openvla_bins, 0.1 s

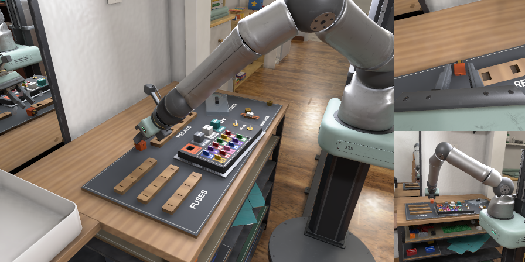R -165 18 908, -56 40 73, 62 -39 69, 33. Base. Camera 521, 0 -87 -49

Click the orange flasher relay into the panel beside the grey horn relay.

128 133 131 128 128 128 76 128 128 128
